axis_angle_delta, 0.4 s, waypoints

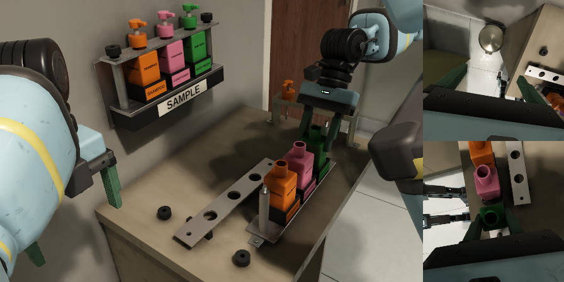R 389 -154 892, 0 50 -87, 100 1 0, 47. L 518 322 978, 0 0 -100, 0 -100 0, 110. Base. Camera 162 465 1309, 54 -65 -54, -79 -61 -6

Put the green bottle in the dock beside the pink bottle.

right position: 0.0 0.0 -0.1; gripper: 5.9
left position: 0.0 0.0 0.0
base: 0.0 0.0 0.0
